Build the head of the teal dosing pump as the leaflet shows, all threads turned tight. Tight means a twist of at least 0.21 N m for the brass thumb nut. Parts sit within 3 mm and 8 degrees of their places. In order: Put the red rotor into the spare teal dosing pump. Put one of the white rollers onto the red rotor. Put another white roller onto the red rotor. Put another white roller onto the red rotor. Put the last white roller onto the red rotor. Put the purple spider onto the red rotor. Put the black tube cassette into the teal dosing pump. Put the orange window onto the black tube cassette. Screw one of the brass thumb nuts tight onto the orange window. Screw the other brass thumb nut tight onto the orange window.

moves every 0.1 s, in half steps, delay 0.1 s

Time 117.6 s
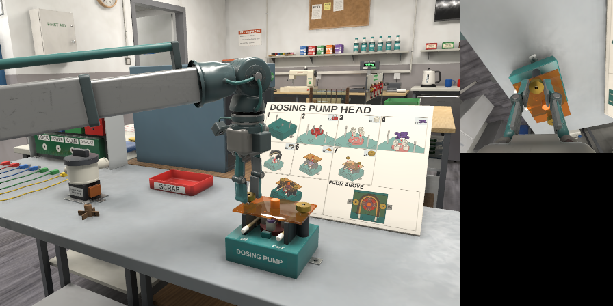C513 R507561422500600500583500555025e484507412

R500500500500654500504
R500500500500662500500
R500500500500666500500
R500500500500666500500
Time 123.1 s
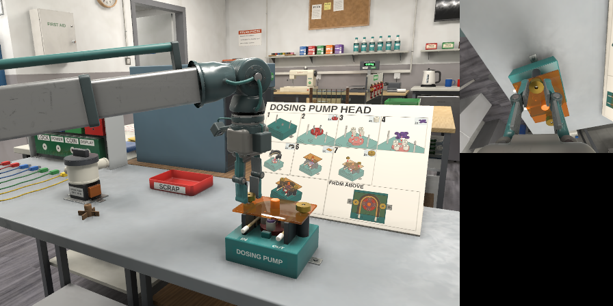C513 R507561422500600500572500570027e484507412

R500500500500506500493
R500500500500550500504
R500500500500598500500
R500500500500638500500
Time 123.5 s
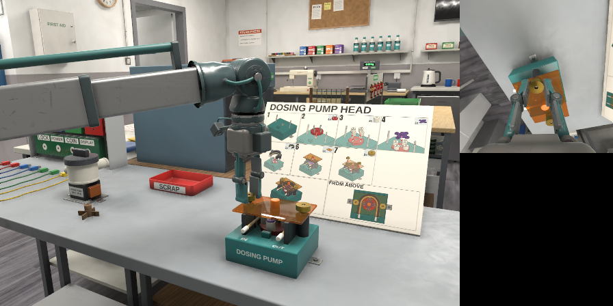C513 R507561422500600500579500562027e484507412

R500500500500656500500
R500500500500662500500
R500500500500664500500
R500500500500666500500
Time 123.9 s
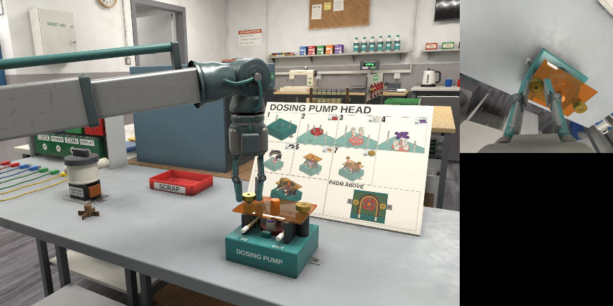C513 R507561422500600500599500485027e484507412

R500500500500666500500
R500500500500666500500
R500500500500666500500
R500500500500668500500
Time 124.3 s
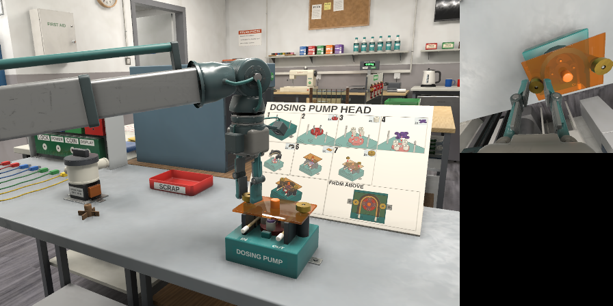C513 R507561422500600500560500420027e484507412

R500500500500668500500
R500500500500668500500
R500500500500666500500
R500500500500666500500
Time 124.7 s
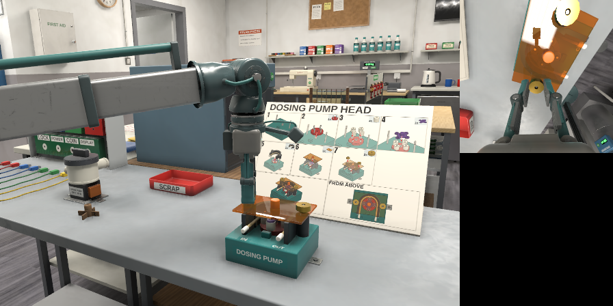C513 R507562422500600500475500403027e484507412

R500500500500666500500
R500500500500666500500
R500500500500666500500
R500502500500668500500
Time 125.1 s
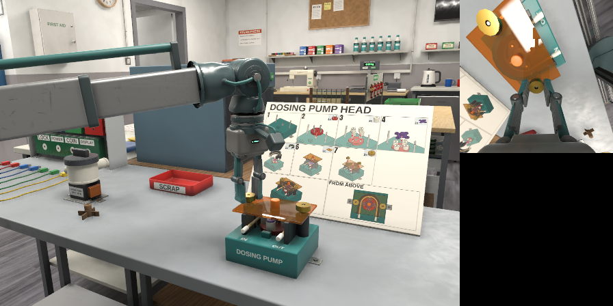C513 R507562422500600500409500459027e484507412

R500502500500668500500
R500502500500668500500
R500502500500658500510
R500502500500616500507
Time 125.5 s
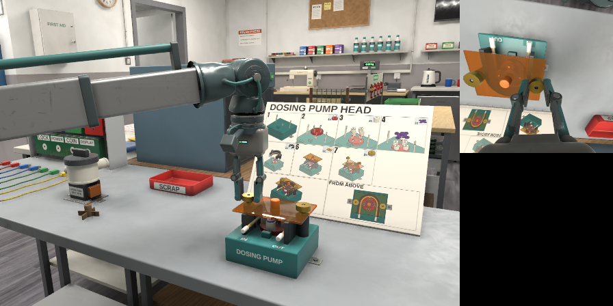C513 R507562422500600500416500555027e484507413

R500500500500568500500
hold
hold
R500500500
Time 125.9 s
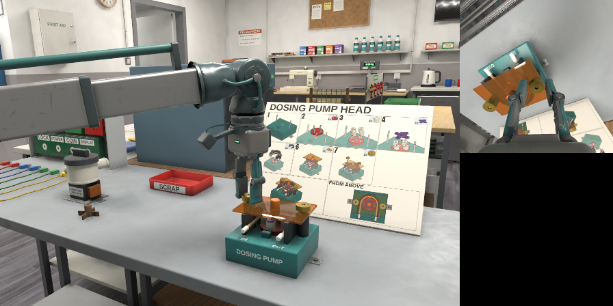C513 R507562422500600500444500583034e484507413

hold
hold
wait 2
R500500500500452500500
R500500500500402500500
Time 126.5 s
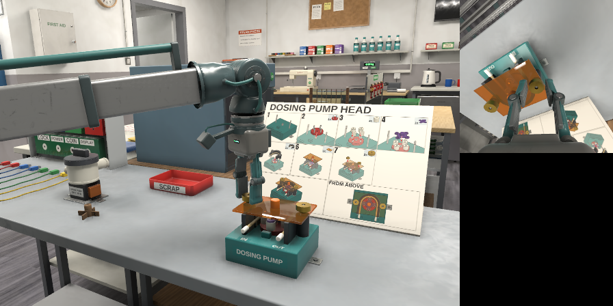C513 R507562422500600500445500583034e484507413

R500500500500360500500
R500500500500342500500
R500500500500336500500
R500500500500334502500
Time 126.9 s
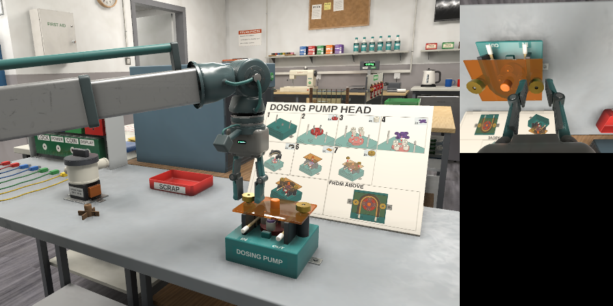C513 R507562422500600500407500537034e484507413

R500500500500334502500
R500500500500334502500
R500500500500334500500
R500500500500334500500
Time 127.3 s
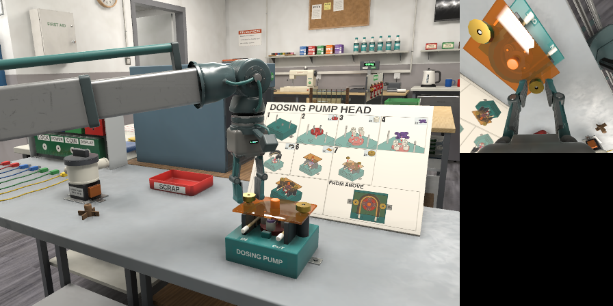C513 R507562422500600500418500442034e484507413

R500500500500334500500
R500500500500334500500
R500500500500334500500
R500500500500334500500
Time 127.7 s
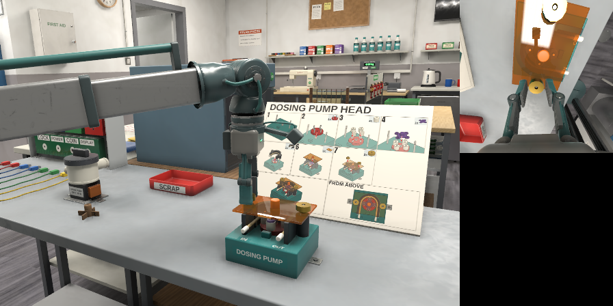C513 R507562422500600500494500400034e484507413

R500500500500334500500
R500500500500334500500
R500500500500334500500
R500500500500332500500
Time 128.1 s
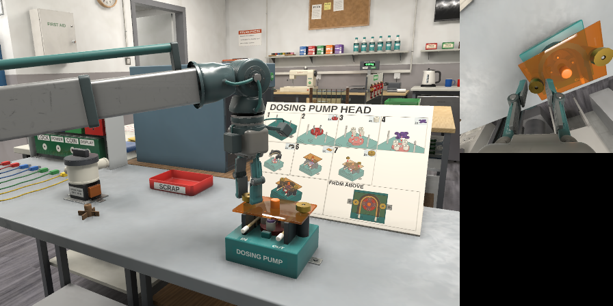C513 R507562422500600500566500425034e484507412

R500500500500332500500
R500500500500334500500
R500500500500334500500
R500500500500342500487
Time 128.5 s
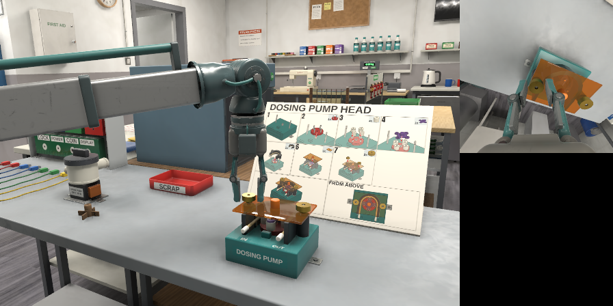C513 R507562422500600500599500515034e484507412

R500500500500382500500
hold
hold
hold
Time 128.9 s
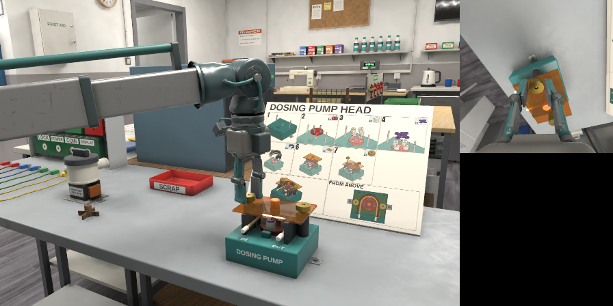C513 R507562422500600500574500567027e484507412

hold
R500500500500506500493
R500500500500548500504
R500500500500598500500
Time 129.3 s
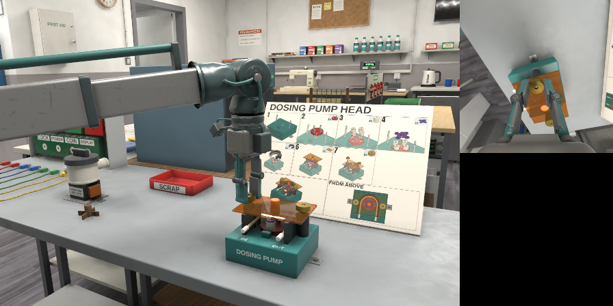C513 R507562422500600500572500569027e484507412

R500500500500638500500
R500500500500656500500
R500500500500662500500
R500500500500664500500
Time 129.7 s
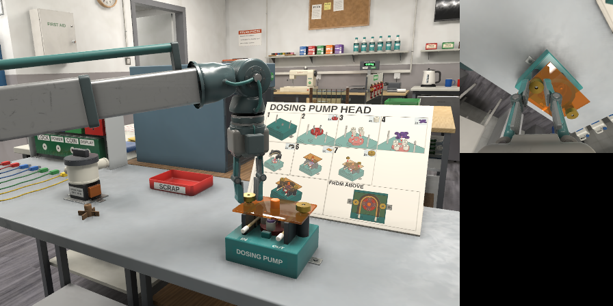C513 R507562422500600500598500518027e484507412

R500500500500666500500
R500500500500666500500
R500500500500666500500
R500500500500666500500
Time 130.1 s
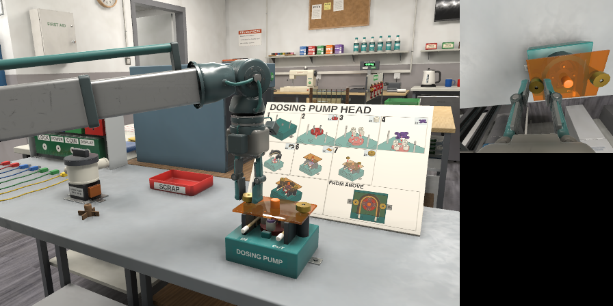C513 R507562422500600500568500427027e484507412

R500500500500668500500
R500500500500668500500
R500500500500668500500
R500500500500666500500
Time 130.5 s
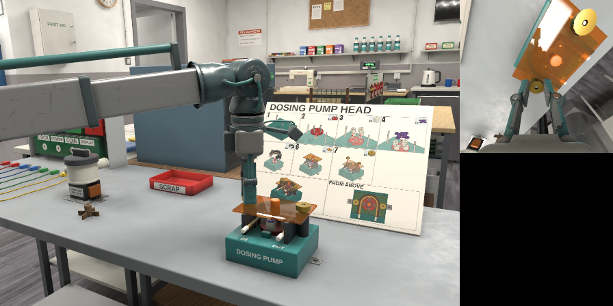C513 R507562422500600500486500401027e484507412

R500500500500666500500
R500500500500666500500
R500500500500666500500
R500500500500666500500
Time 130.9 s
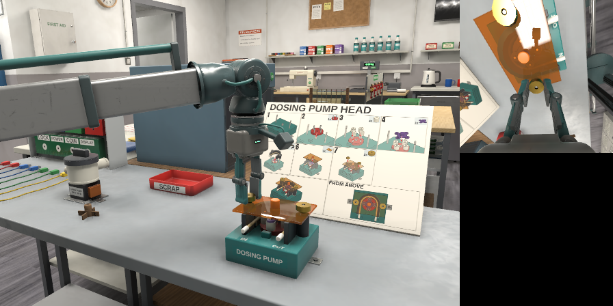C513 R507562422500600500414500449027e484507413

R500500500500668500500
R500500500500668500500
R500500500500668500500
R500500500500658500500
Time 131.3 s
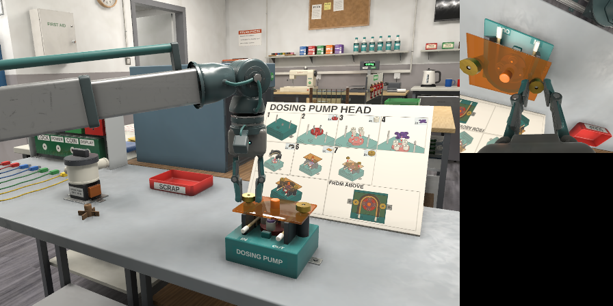C513 R507562422500600500403500524027e484507413

R500500500500616500500
R500500500500568500500
hold
hold
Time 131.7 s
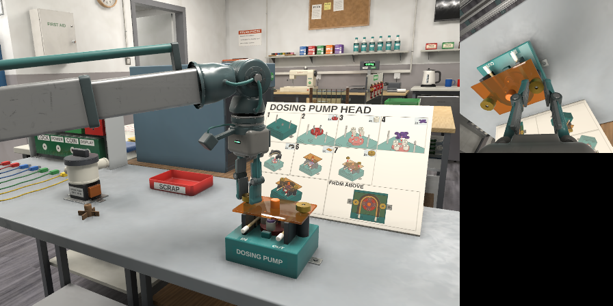C513 R507562422500600500443500582027e484507413

hold
hold
R500500500500502500510
R500500502500494500507
R500500502500454500500
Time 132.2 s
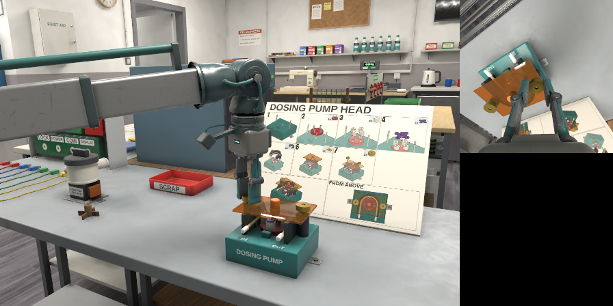C513 R507562422500600500445500583027e484507413

R500500502500408500500
R500500500500372500500
R500500500500354500500
R500500500500348500500
